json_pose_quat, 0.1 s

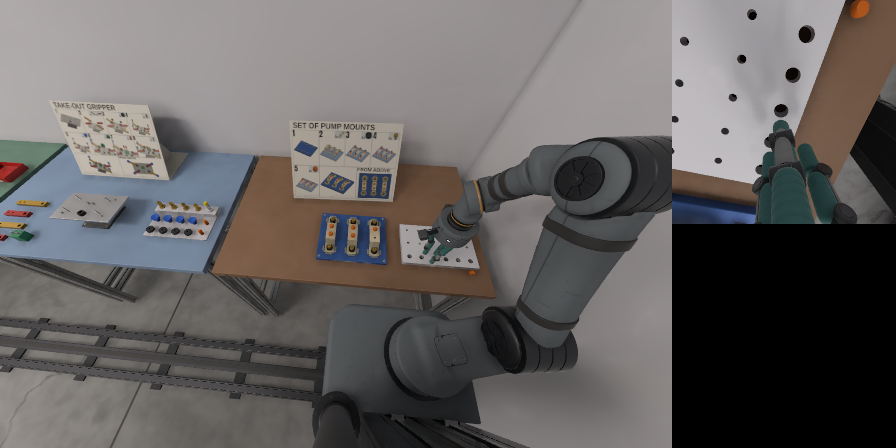R 370 -115 910, 0 1 -100, -50 -86 -1, 26. Base. Head 5 56. Camera 11 175 1586, 56 5 -83, 9 -100 0
{"arm": {"position": [0.370, -0.115, 0.910], "rotation": [0.005, -0.966, 0.260, -0.001], "gripper": 0.026}, "base": [0.000, 0.000, 0.000], "head": [0.086, 0.977]}

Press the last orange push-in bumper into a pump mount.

{"arm": {"position": [0.358, -0.167, 0.905], "rotation": [0.001, -0.965, 0.261, -0.002]}}
